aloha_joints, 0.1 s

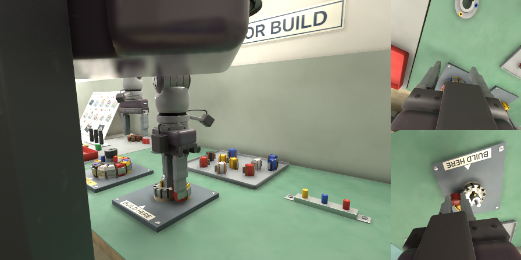R joints -29 36 60 107 0 -23 -109, 214 -104 60, 0 0 -100, 66 75 0, 23. L joints -10 65 20 54 0 41 -9, 562 106 110, 0 0 -100, -32 -95 0, 71. Torso joints 847. Base. Camera -258 -197 259, 98 10 -17, 9 -100 -2
[-0.166, 1.133, 0.348, 0.948, -0.005, 0.716, -0.155, 0.76, -0.503, 0.634, 1.045, 1.867, -0.008, -0.408, -1.904, 0.24, 0.847, 0.000, 0.000, 0.000]

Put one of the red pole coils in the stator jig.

[-0.166, 1.133, 0.348, 0.948, -0.005, 0.716, -0.155, 0.76, -0.501, 0.646, 1.049, 1.855, -0.005, -0.413, -1.908, 0.15, 0.847, 0.000, 0.000, 0.000]
